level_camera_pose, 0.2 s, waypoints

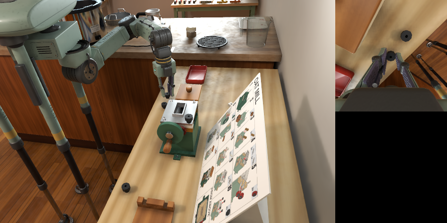R -57 601 949, 0 100 0, -92 0 -40, 23. Base. Camera 645, -5 60 80, 100 9 0
R486650487500600500408500460023 B500500500

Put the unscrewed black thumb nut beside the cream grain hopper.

R486653487500600500408500460015
